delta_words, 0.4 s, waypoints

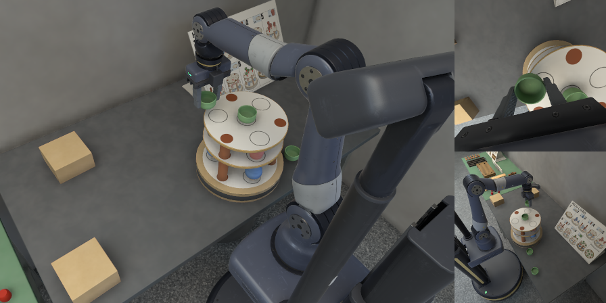R -6 697 792, -1 100 0, 80 1 59, 52. Base. Camera 974, 5 75 65, 100 -7 0

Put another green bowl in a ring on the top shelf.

R right 33 down 12 near 5 ccw 5 tipright 1 close 5 B500500500
